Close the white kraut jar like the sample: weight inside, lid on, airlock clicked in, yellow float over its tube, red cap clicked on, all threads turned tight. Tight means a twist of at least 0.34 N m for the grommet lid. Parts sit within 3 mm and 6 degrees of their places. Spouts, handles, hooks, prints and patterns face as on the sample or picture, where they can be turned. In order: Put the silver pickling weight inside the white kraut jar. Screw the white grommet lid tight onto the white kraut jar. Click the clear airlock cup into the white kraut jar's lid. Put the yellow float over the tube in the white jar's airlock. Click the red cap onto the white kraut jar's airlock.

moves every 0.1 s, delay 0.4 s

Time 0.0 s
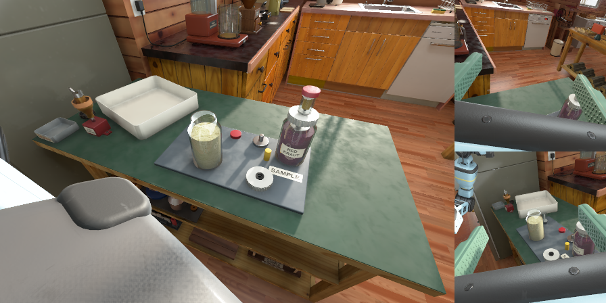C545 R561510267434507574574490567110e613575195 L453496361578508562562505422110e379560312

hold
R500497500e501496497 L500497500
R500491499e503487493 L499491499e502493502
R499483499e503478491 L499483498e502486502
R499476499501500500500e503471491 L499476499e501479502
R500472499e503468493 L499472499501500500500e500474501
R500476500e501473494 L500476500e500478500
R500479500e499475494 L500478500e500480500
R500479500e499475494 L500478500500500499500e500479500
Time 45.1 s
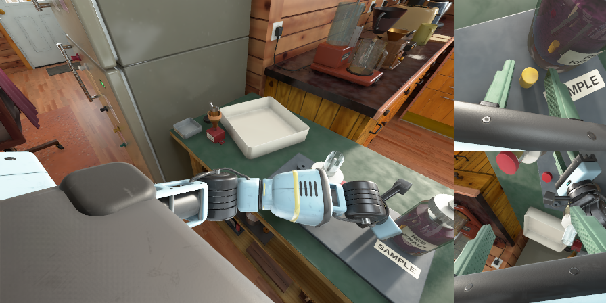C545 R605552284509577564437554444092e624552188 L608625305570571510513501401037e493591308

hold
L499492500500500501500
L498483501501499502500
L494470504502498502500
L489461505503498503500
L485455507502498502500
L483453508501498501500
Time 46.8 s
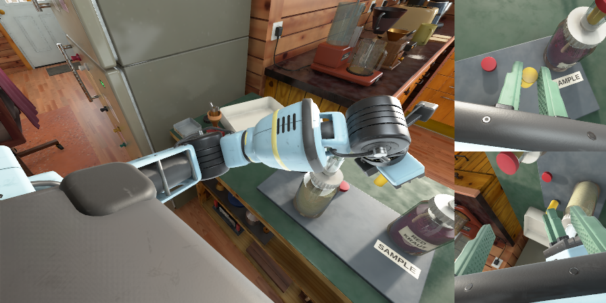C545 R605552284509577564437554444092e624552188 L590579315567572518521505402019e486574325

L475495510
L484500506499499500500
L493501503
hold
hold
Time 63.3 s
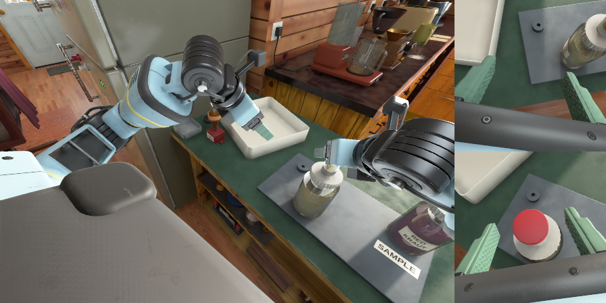C545 R563578327512570570599500484080e607551231 L521571345557576530535511407080e425571337

R534498465498499501500 L501500500
R535500466497500501500
R536502467
R535502469498500500500
R531502471498500500500
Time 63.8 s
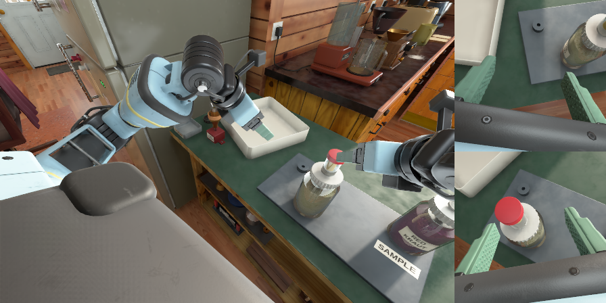C545 R571571315511572568599500485080e615547220 L521571345557576530535511407080e425571337

R526502475498500500500e507497466
R519502483
R511501490499500500500
R505500496
hold
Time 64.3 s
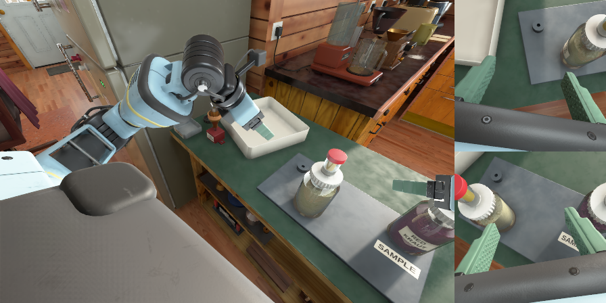C545 R590572298510575566599500485080e623548197 L521571345557576530535511407080e425571337

hold
hold
hold
hold
hold
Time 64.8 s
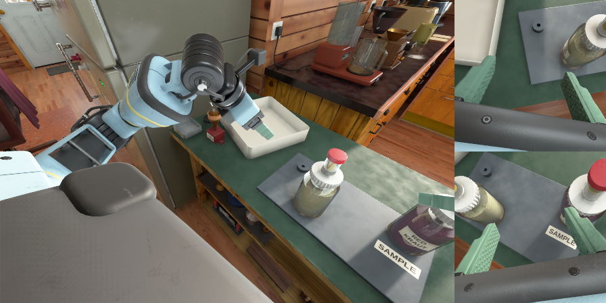C545 R595572292510576565599500485080e624547189 L521570345557576530535511407080e425571337

hold
hold
hold
hold
hold
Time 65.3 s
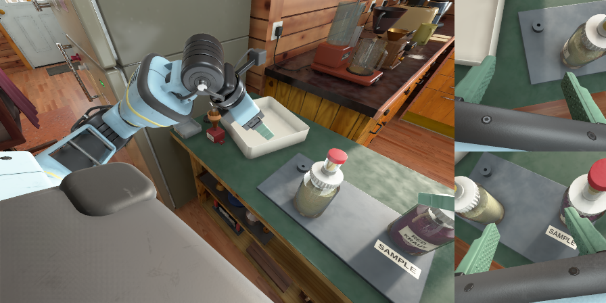C545 R595572292510576564599500485080e624547189 L521570345557576530535511407080e425571337

hold
hold
hold
hold
hold
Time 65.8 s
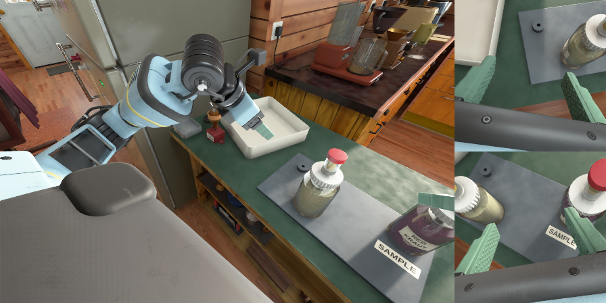C545 R595572292510576564599500485080e624547189 L521570345557576530535511407080e425571337

done
